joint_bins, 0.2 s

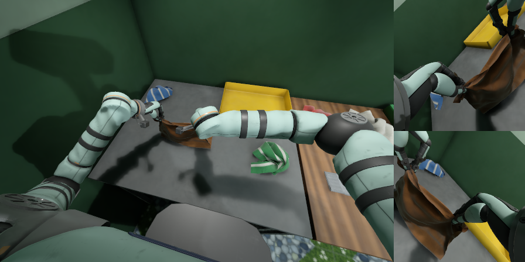R joints 82 19 -80 99 58 -92 121, 465 114 929, 11 13 -98, 97 21 14, 0, tips 12 34 106, 17 43 106, 2 41 106. L joints 13 42 -1 122 68 -89 44, 466 277 925, 11 -13 -98, -97 20 -14, 0, tips 12 -34 105, 18 -43 106, 3 -41 104. Torso joints 265. Base. Head 14 49. Camera 121 21 1382, 56 16 -81, 25 -97 -2

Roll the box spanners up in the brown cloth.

129 129 130 126 130 130 125 1 128 128 128 128 128 128 128 128 128 132 129 127 125 130 127 129 0 128 128 128 128 128 128 128 128 128 128 128 128 128 128 128
